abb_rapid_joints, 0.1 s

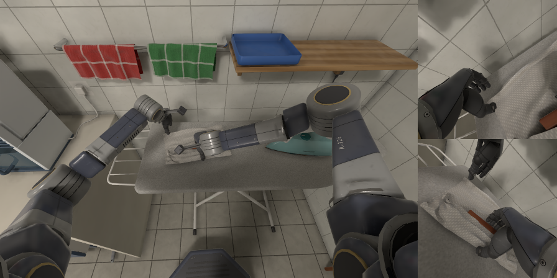R joints 13 88 -120 87 -139 50 -88, 539 3 903, 5 1 -100, 98 21 5, 67, tips 16 7 125, 21 91 126, 4 88 126, -13 82 122, -28 81 109. L joints 27 60 -69 70 33 -67 39, 649 145 942, 0 0 -100, -100 0 0, 40, tips 15 -19 124, 21 -74 125, 4 -74 125, -13 -74 122, -28 -76 109. Torso joints 637. Base. Camera 111 -5 1494, 64 -4 -77, -7 -100 0
T_ROB_R: MoveAbsJ [12.6,87.9,-120.3,86.9,-139.0,50.4,-87.9], vmax, fine, tool0;
T_ROB_R: g_MoveTo 67.1;
T_ROB_R: Set_thumb [15.8,7.3,124.5];
T_ROB_R: Set_index [20.9,91.1,125.6];
T_ROB_R: Set_middle [3.6,87.6,125.7];
T_ROB_R: Set_ring [-12.8,81.6,121.6];
T_ROB_R: Set_little [-27.5,80.7,109.2];
T_ROB_L: MoveAbsJ [27.0,60.4,-69.2,70.2,32.7,-67.2,38.6], vmax, fine, tool0;
T_ROB_L: g_MoveTo 39.6;
T_ROB_L: Set_thumb [14.9,-19.3,124.1];
T_ROB_L: Set_index [20.9,-73.6,125.3];
T_ROB_L: Set_middle [4.4,-74.2,125.1];
T_ROB_L: Set_ring [-12.6,-74.3,121.7];
T_ROB_L: Set_little [-27.8,-75.9,109.1];
Set_torso [637.1];
Set_base [0.0,0.0,0.0];

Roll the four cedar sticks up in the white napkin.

T_ROB_R: MoveAbsJ [12.8,87.9,-120.4,87.5,-139.3,50.7,-87.5], vmax, fine, tool0;
T_ROB_R: g_MoveTo 50.8;
T_ROB_R: Set_thumb [15.8,14.3,124.5];
T_ROB_R: Set_index [20.9,85.1,125.6];
T_ROB_R: Set_middle [3.6,78.6,124.7];
T_ROB_R: Set_ring [-12.8,79.9,121.7];
T_ROB_R: Set_little [-27.4,82.8,109.2];
T_ROB_L: Set_thumb [14.7,-18.9,123.8];
T_ROB_L: Set_index [20.9,-74.0,125.4];
T_ROB_L: Set_ring [-12.6,-74.6,121.7];
T_ROB_L: Set_little [-27.7,-75.9,109.0];
Set_base [-0.1,0.2,0.0];
